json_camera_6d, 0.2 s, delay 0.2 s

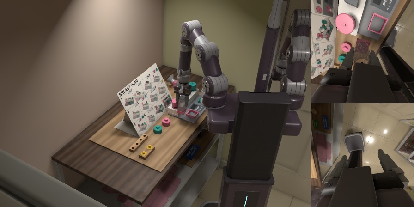R 695 -79 2015, 0 81 58, 100 3 -4, 94. L 162 -4 2139, -1 82 58, 92 23 -32, 47. Base. Camera 2250, 0 -81 -58
{"right": {"position": [0.695, -0.079, 2.015], "rotation": [0.052, -0.580, 0.813, 0.999, 0.028, -0.043], "gripper": 0.094}, "left": {"position": [0.162, -0.004, 2.139], "rotation": [0.394, -0.530, 0.751, 0.919, 0.232, -0.319], "gripper": 0.047}, "base": [0.000, 0.000, 0.000]}

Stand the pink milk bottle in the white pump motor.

{"right": {"position": [0.696, -0.079, 2.015], "rotation": [0.052, -0.581, 0.812, 0.999, 0.029, -0.043], "gripper": 0.094}, "left": {"position": [0.229, -0.010, 2.193], "rotation": [0.515, -0.503, 0.695, 0.857, 0.301, -0.418], "gripper": 0.043}, "base": [0.000, 0.000, 0.000]}
